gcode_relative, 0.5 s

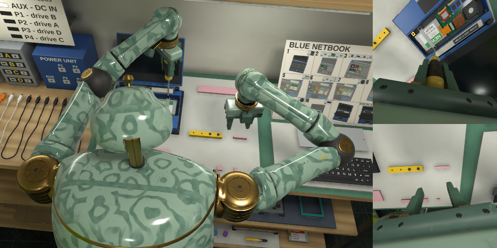R 418 -268 971, 6 2 -100, 17 -98 -1, 52. L 606 -12 1013, -1 0 -100, 77 63 0, 29. Base. Camera -246 -124 1842, 60 3 -80, 8 -100 3

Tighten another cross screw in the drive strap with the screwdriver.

T2 G91 G1 X0.0 Y-0.5 Z-0.1 A0.1 B0.0 C-2.1 S0.3
